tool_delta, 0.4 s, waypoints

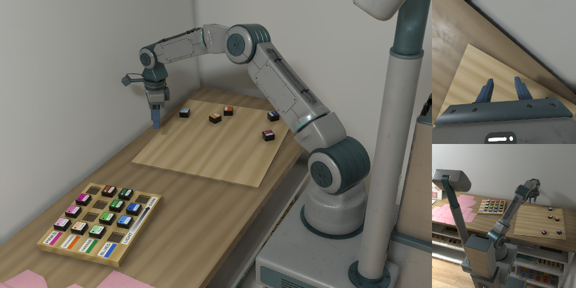R -237 790 1392, -10 100 -2, -23 0 97, 46. Base. Camera 877, -3 54 84, 100 5 0

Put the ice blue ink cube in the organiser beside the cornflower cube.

R396623509495504545500 B500500500
